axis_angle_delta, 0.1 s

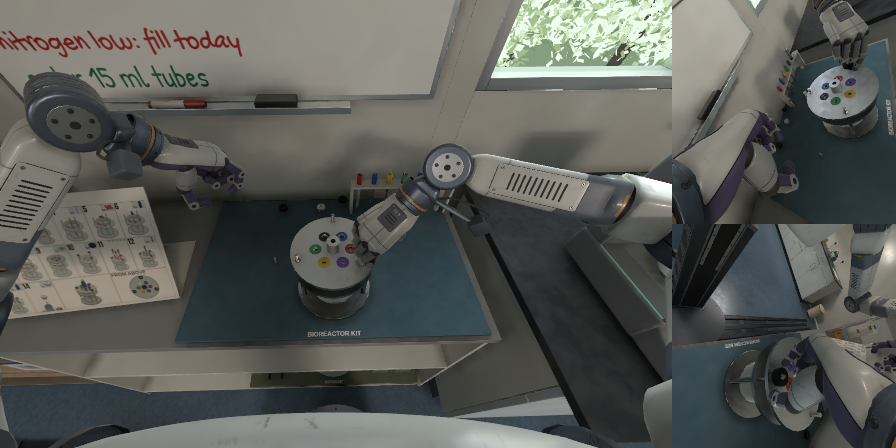R 418 -71 990, 20 18 -96, -65 76 1, 26, tips 15 18 124, 15 75 126, 6 43 74, -10 41 65, -21 39 60. L 473 216 1096, 0 0 -100, -65 76 0, 20, tips 17 -23 109, 16 -72 112, 6 -44 74, -10 -40 66, -21 -39 60. Base. Head 0 50. Camera 127 0 1435, 64 0 -77, 0 -100 0

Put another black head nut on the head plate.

right gripper: 2.6; thumb: 0.0 0.0 0.0; index: 0.0 0.0 0.0; middle: 0.0 0.0 0.0; ring: 0.0 0.0 0.1; little: 0.0 0.0 -0.1
left position: 0.0 0.0 0.0; gripper: 5.6; thumb: 0.0 2.8 1.5; index: -0.1 -3.0 1.3; middle: 0.0 0.0 0.0; ring: 0.0 0.0 0.0; little: 0.0 0.0 0.0
base: 0.0 0.0 0.0
